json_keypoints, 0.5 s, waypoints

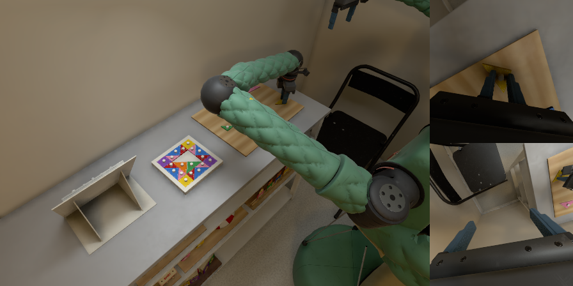R 698 -326 306, 0 0 -100, 0 100 0, 110. L 678 -29 26, 0 0 -100, -85 53 0, 24. Camera 5 847 912, 54 -38 -75, -58 -81 -1
{"right": {"points": [698.4, -325.8, 426.2, 698.2, -390.8, 306.2, 698.2, -260.8, 306.2]}, "left": {"points": [678.5, -28.8, 145.8, 659.8, -17.4, 25.8, 696.9, -40.3, 25.8]}}

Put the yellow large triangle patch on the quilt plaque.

{"right": {"points": [698.1, -325.8, 426.3, 698.0, -391.0, 306.4, 698.0, -261.0, 306.2]}, "left": {"points": [678.6, -29.1, 146.3, 663.0, -19.5, 26.4, 693.9, -38.6, 26.3]}}
